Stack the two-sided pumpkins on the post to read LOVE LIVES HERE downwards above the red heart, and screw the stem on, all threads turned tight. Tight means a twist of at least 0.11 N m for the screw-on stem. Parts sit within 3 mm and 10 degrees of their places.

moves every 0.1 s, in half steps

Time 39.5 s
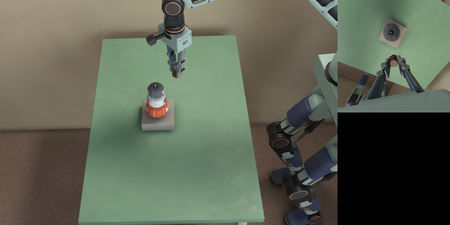C553 R496750486502600500431502572024e580657485

R419444448500450504500
R435462457501464502500
R449478468501480502500
R465492480
R478496489
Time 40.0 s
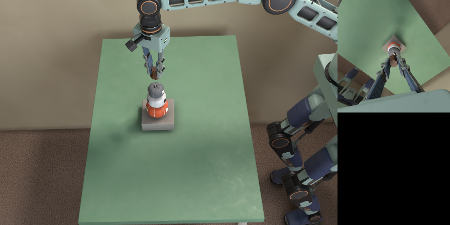C553 R480741476501600500413500550024e568673480

R490500494498500501500
hold
hold
hold
hold
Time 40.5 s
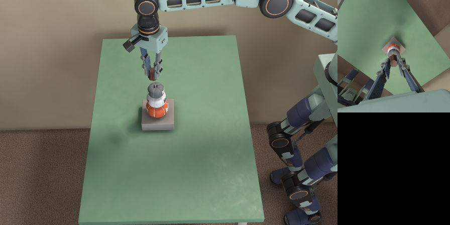C553 R479741475500600500413500550024e567675480

R502522504
R505542509
R505544509
R505536504
R503528501
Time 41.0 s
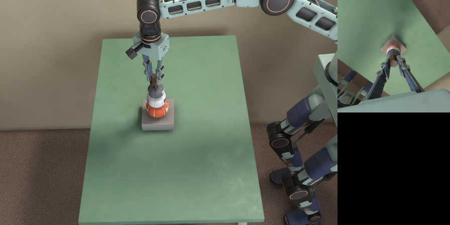C553 R480751476500600500413500550024e568673481

R500522500
R498518501
R500514500
R500508500
hold
